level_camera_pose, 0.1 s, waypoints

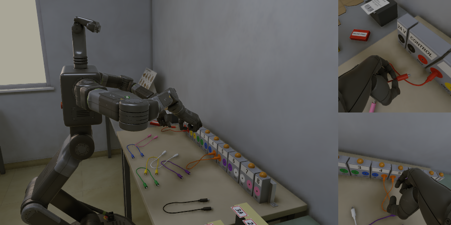R 102 461 1173, 0 95 31, 100 1 -2, 12, tips 17 28 106, 18 66 107, 7 44 74, -10 40 66, -21 39 60. L 11 603 1577, 42 85 -30, 2 -35 -94, 0, tips 18 -38 107, 19 -55 108, 7 -45 63, -10 -43 56, -22 -42 51. Base. Camera 652, 0 30 95, 100 -1 0
R525615543500595531600501498012t500500500i500500500m500500500r500500500l500500500 L503651644542585470502465406000t500500500i500500500m500500500r500500500l500500500 B500500500

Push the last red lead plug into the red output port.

R525615543500595532600501498012i500500501r500500499l501500499 L507654644550585481530463412000t500496498i500504498m500500501r500500501l501501501 B500501500
